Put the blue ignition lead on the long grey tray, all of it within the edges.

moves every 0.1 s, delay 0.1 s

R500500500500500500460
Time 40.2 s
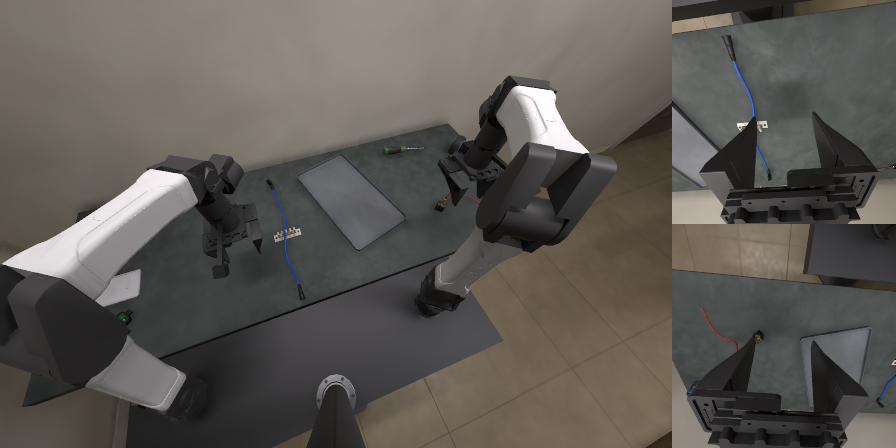C558 R590621344500600499405500468075 L443634309499600501406500467075

R489500501502501501460 L493500498501500500500
R473500503506501502463 L482499495504501499500
R451500502509503503500 L467498487
R430500500511503504500 L452497478505501499500
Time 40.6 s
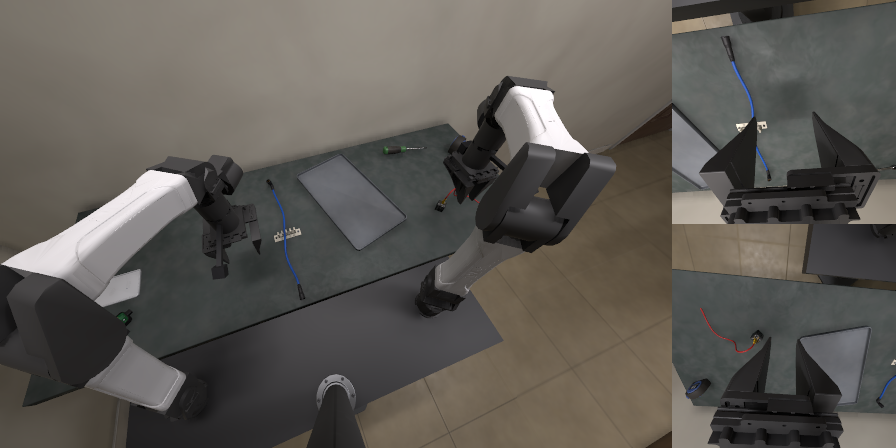C558 R587622344500600499405499467034 L442635308499600501406499467075

R417500499512505504500 L444494475
R414502498512507504500 L443494473
R414506498512509504500 L451496476
R416508499512511504500 L461499480
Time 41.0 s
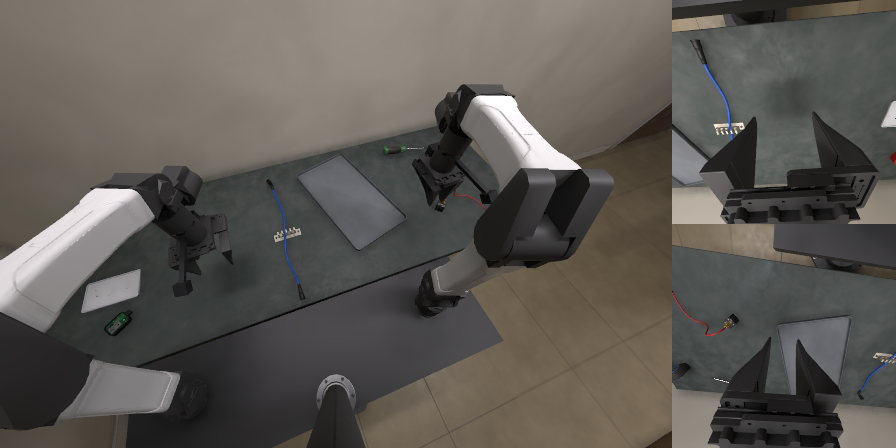C558 R565622343498600507407500463034 L425634300499600503407500463075

R417512500511512503500 L475500486503506498500
R416518501510513502500
R415520503511514502500 L495500497
R413519505512514503500
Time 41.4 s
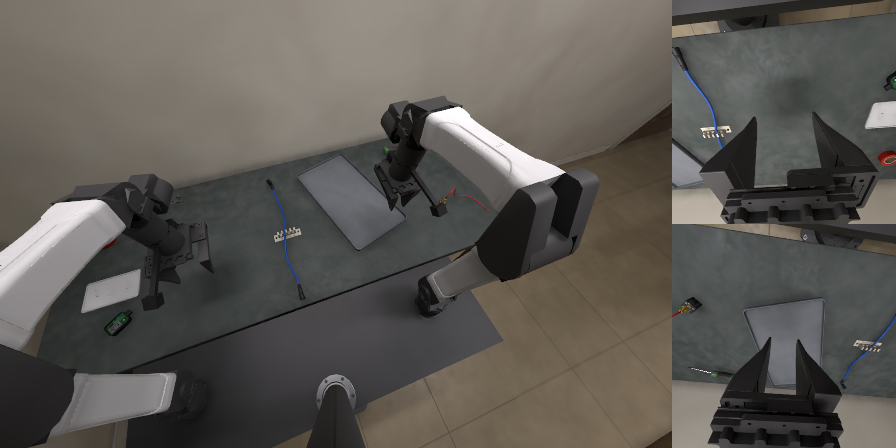C558 R539625340494599514406500465034 L417634295499600502406500465075

R411519508513514504500
R409519510514514505500
R408519511516514506500
R408519512517513508500
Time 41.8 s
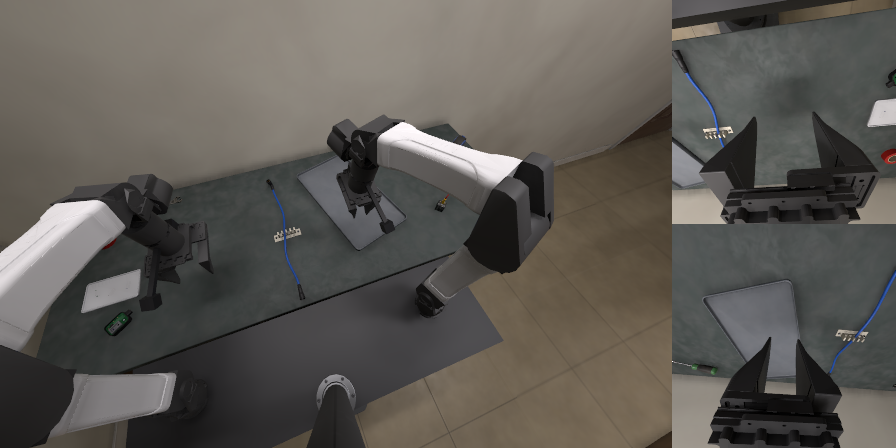C558 R515631338494598521405501469034 L417634296499600503405500467075

R408522511518513508500
R408526509517512508500
R411530508517512508500
R415533507517511508500
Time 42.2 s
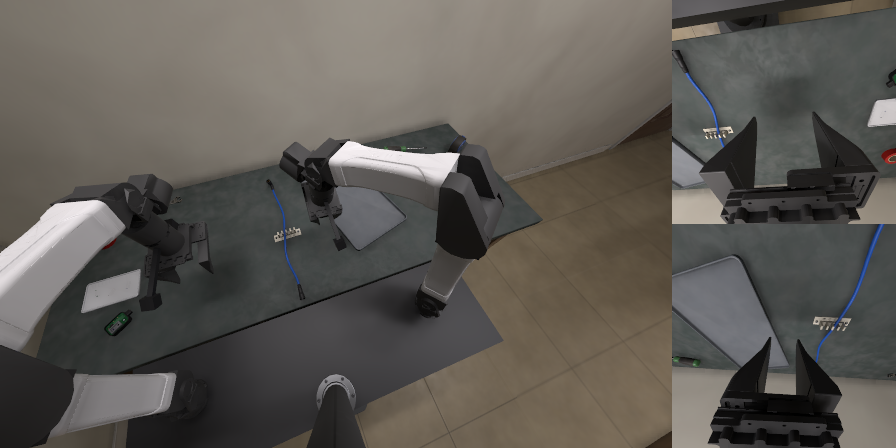C558 R491639337492594533403501474034 L417634296499600503405500467075

R425534507516511508500
R435534508515510507500
R449535508513509506500
R463537506511507504500
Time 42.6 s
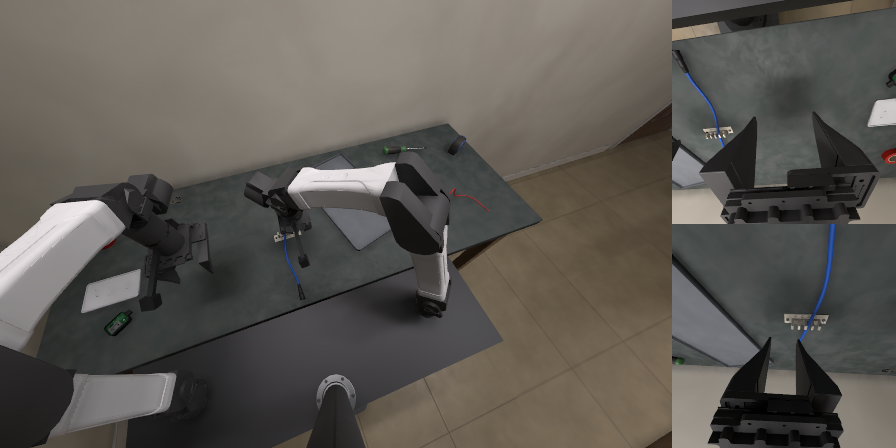C558 R471650336491590543402500479034 L417634296499600503405500467075

R474535505509506502500
R479530505507505502500
R484523505
hold
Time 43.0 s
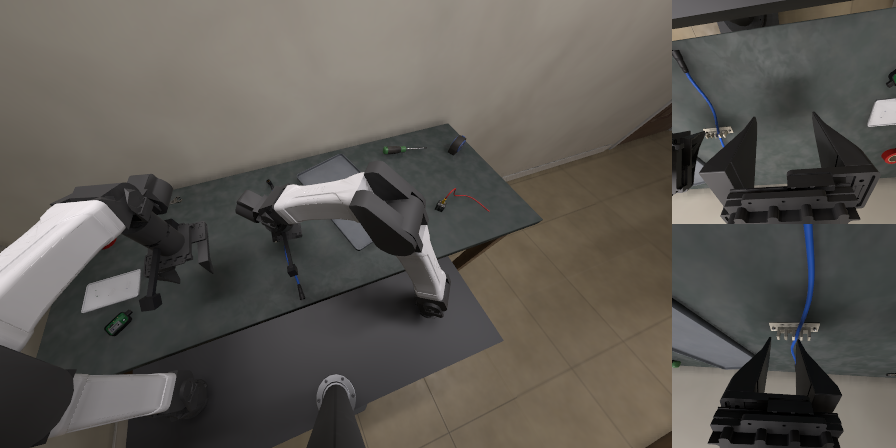C558 R465659336492587549402501483034 L417634296499600503405500467075

hold
hold
R491505504
R483510505503501503500
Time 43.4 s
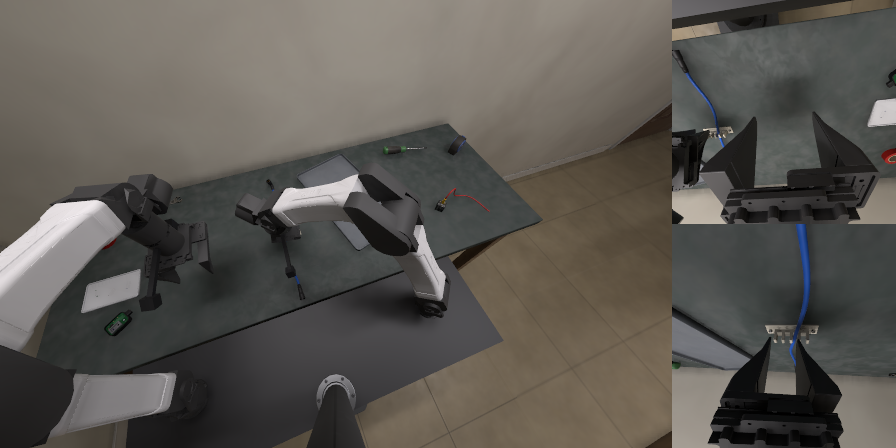C558 R464660336492586550401500484034 L417634296499600503405500467075

R474516508503501504500
R470522509
R470526508504501504500
R476524505
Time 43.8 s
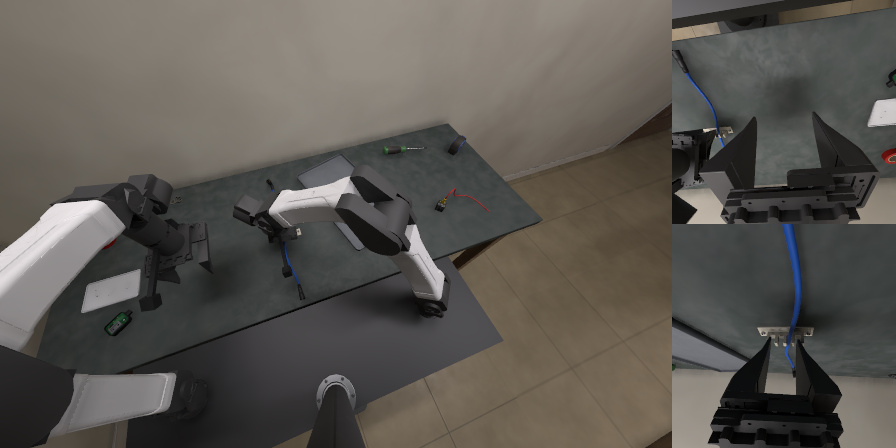C558 R460664338491586551401499484034 L417634296499600503405500467075

R482521503
R485515503
hold
hold
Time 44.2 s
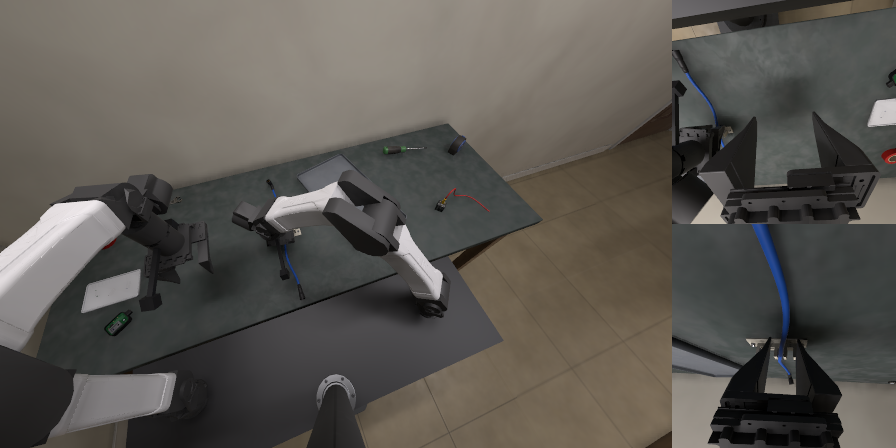C558 R458670338491585551401499484034 L417634296499600503405500467075

hold
R490503503502501503466
hold
hold
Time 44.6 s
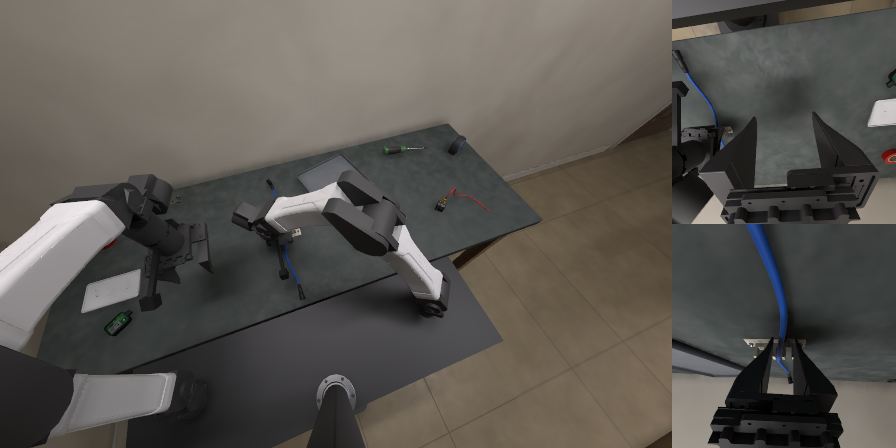C558 R457670338490585552401498484017 L417634296499600503405500467075

hold
R487500501501500504500
R490481499499498503500
R493459496497497503500
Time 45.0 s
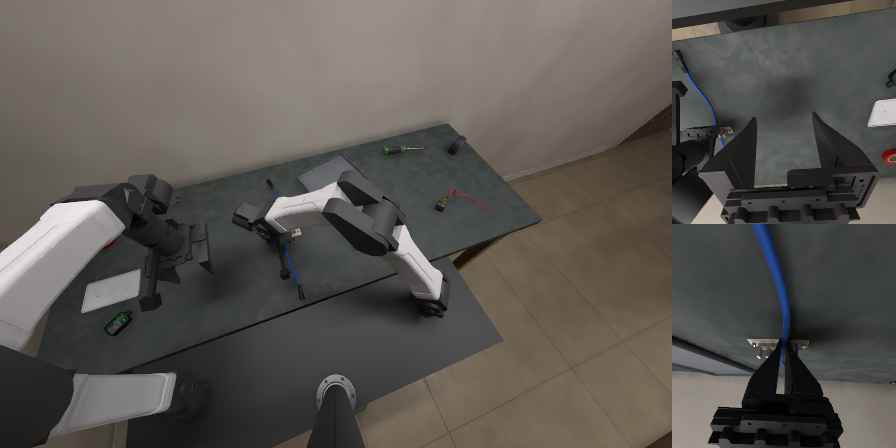C558 R458670338492585552401500484006 L417634296499600503405500467075

R496437496496496502500
R499417498498495503500
R504399503503495504500
R512390509509496504500
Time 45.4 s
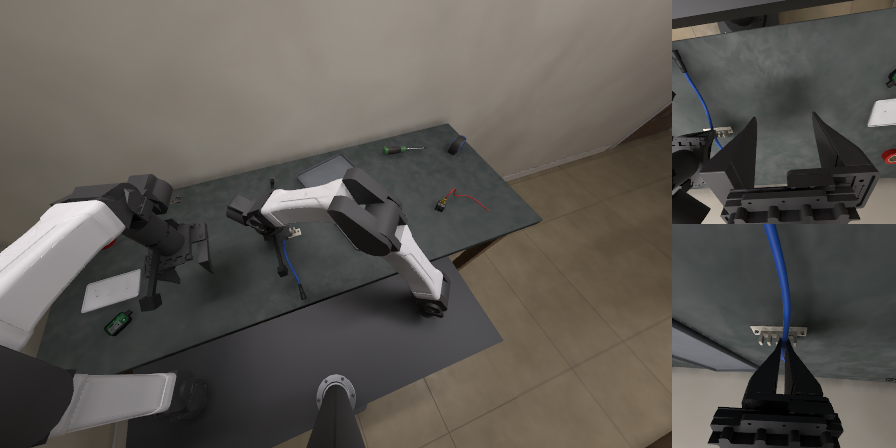C558 R458660338492586550402501483006 L417634296499600503405500467075

R522392511512495502500
R532402514513495499500
R545421515508491496500
R555438520503488495500
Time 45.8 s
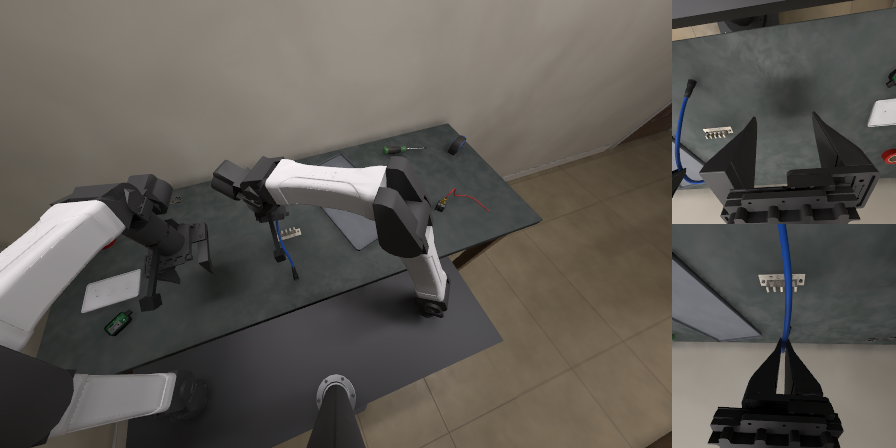C558 R460632340484581556402496478006 L417634296499600503405500467075

R558447532502485497500
R557453541503482501500
R558462542503478501500
R555469542503475501500
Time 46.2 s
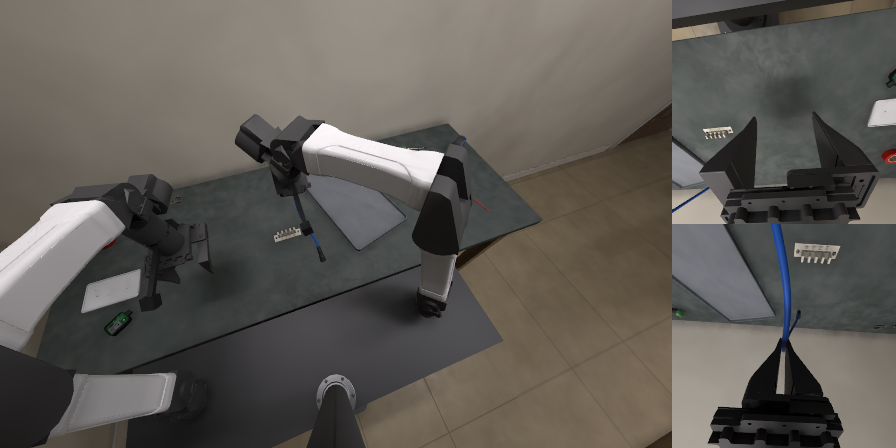C558 R476617351481580558404499471006 L417634296499600503405500467075

R553475543503473502500
R552481542503472502500
R552491539499472499500
R549499535495472497500
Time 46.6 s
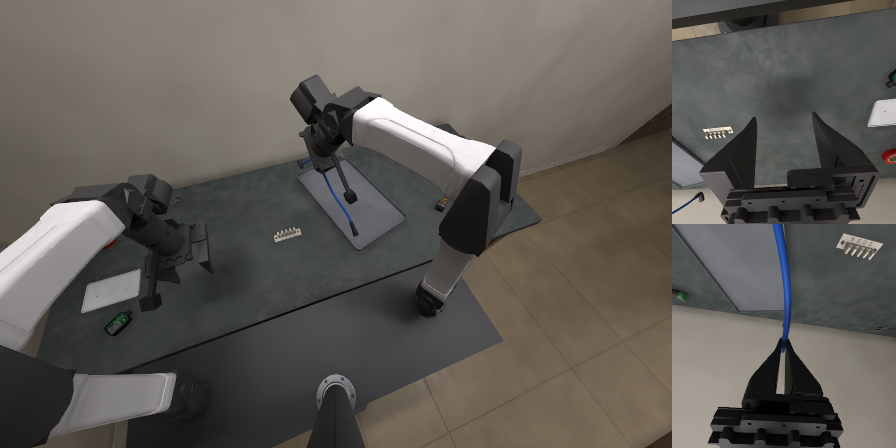C558 R495612365473580554410499456006 L417634296499600503405500467075

R543502530494473497500
R538502526493475497500
R532504523493477497500
R528507519493479497500
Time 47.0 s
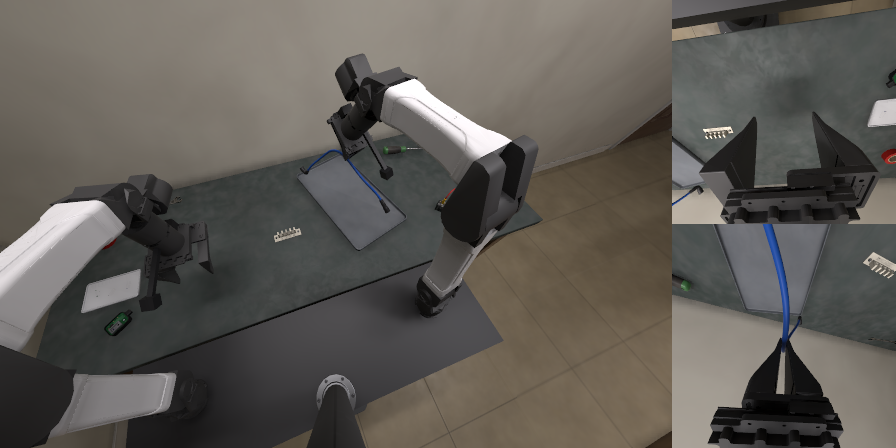C558 R510612376467582546419500442006 L417634296499600503405500467075

R524508514493482497500
R521508511494484497500
R516506507494487498500
R512505505495489498500
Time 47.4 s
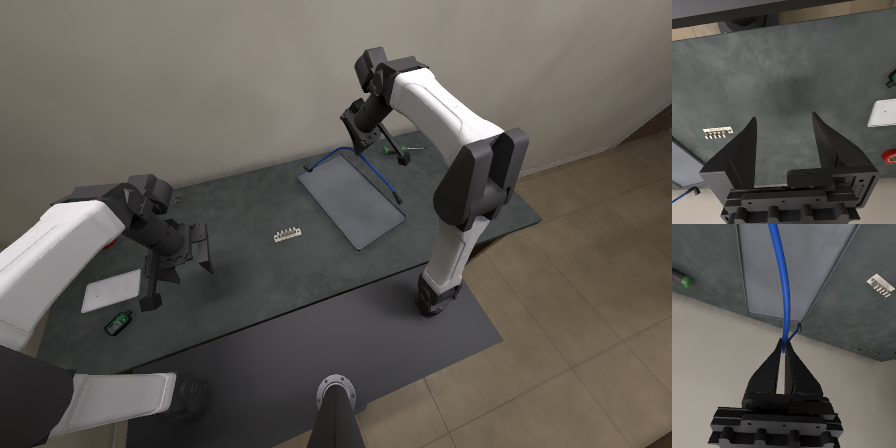C558 R518614382465586538427500432006 L417634296499600503405500467075

hold
R504503501
hold
hold
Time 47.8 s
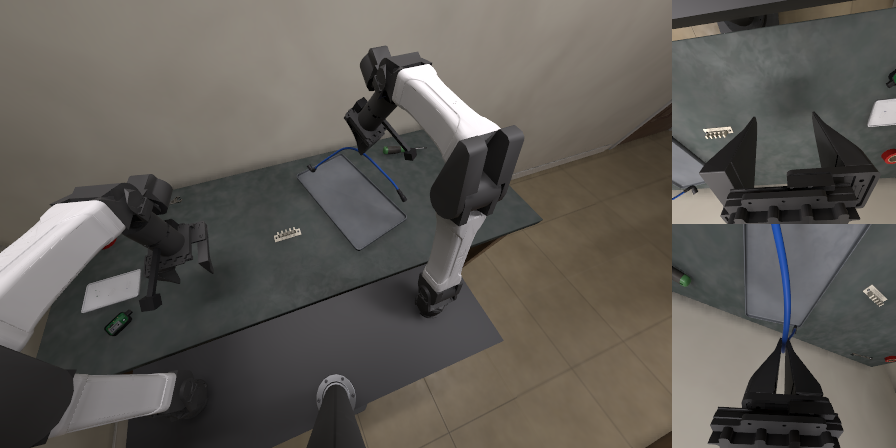C558 R520614382464587534431500428006 L417634296499600503405500467075

hold
hold
hold
hold
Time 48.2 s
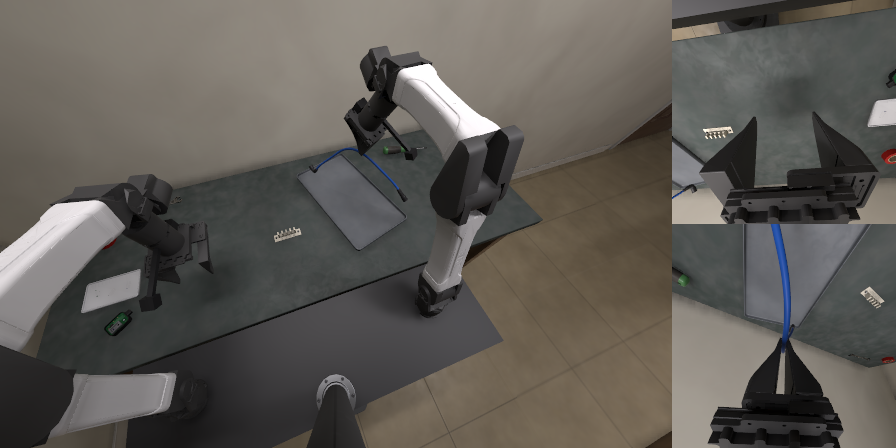C558 R520614382464587533432499427006 L417634296499600503405500467075

hold
hold
hold
hold
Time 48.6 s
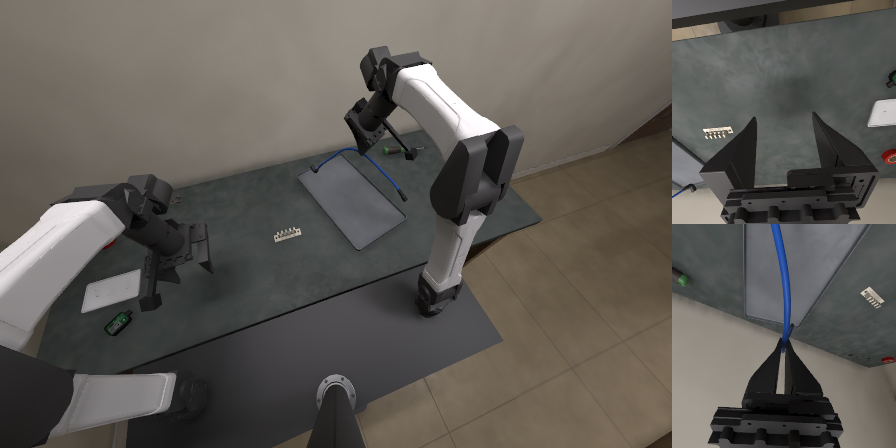C558 R520614382464587533432499427006 L417634296499600503405500467075

hold
hold
hold
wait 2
R503514509500500502500
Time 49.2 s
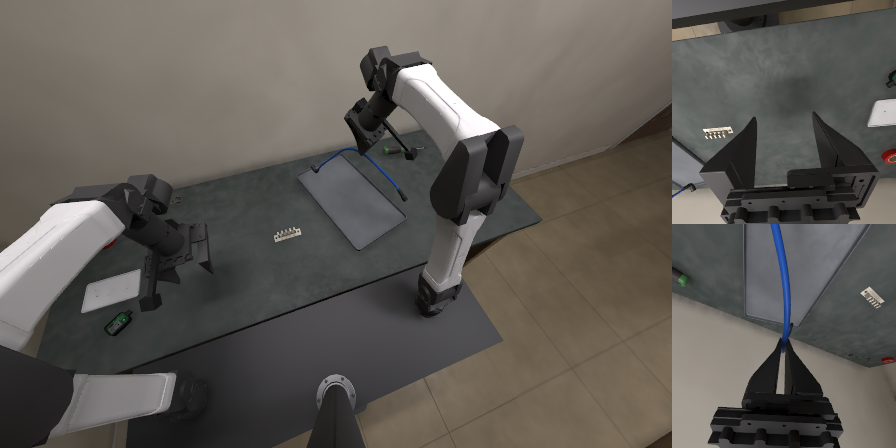C558 R520614382464587533432499427006 L417634296499600503405500467075

R507528516501503502500
R514548525501508501500
R520564532501514499500
R518567538502518499500
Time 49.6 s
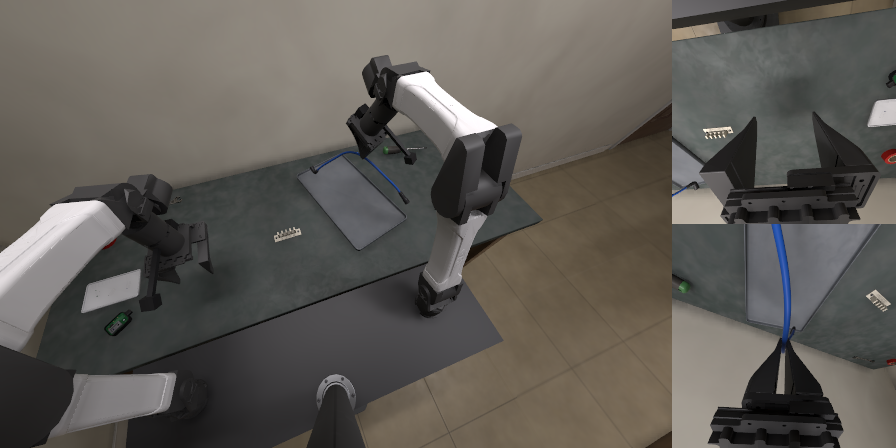C558 R523621384465588533430499429006 L417634296499600503405500467075

R514566544504521499500
R507566546505523499500
R503565545505523500500
R498563539505521500500
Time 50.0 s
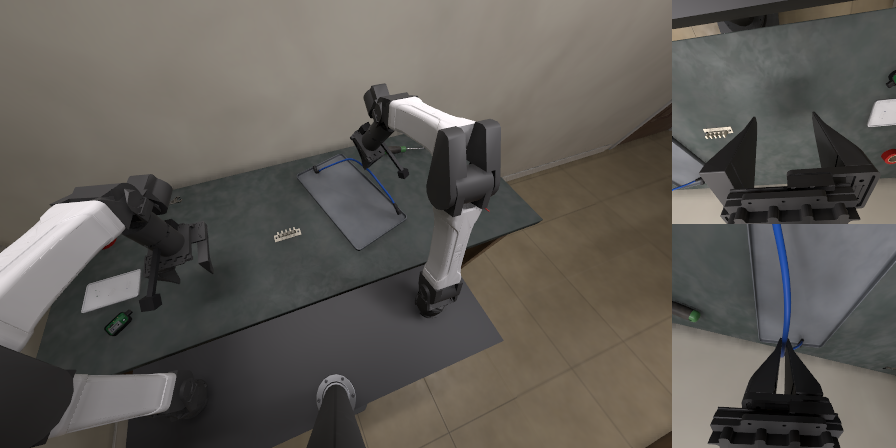C558 R527639392472589537419499441006 L416634296499600503405500467075

R494563532505517501500
R493562523504513501500
R494559516
R495552512503507501500
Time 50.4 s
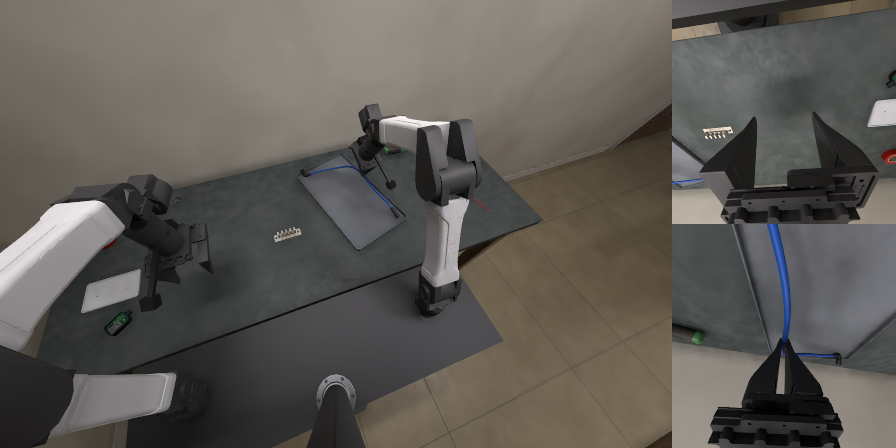C558 R526656399478588542412500452006 L416634296499600503405500467075

R495545510
R495537508503504500500
R494530507
R494523505
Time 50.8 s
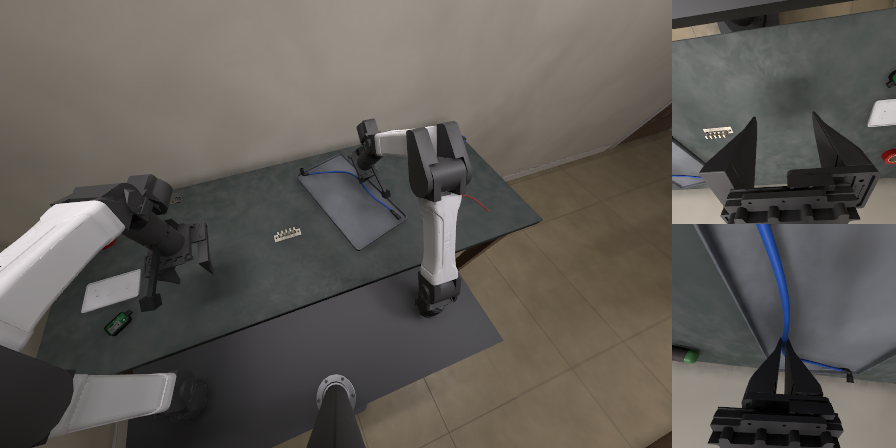C558 R525667401479587544410500456006 L416634296499600503405500467075

hold
hold
hold
hold
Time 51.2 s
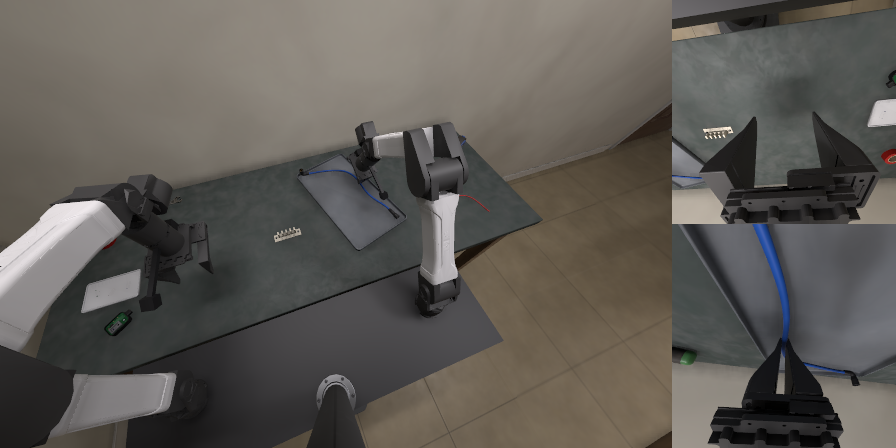C558 R524668402479586546410501456006 L416634296499600503405500467075

hold
R499514497499501499528
hold
hold
R499515496
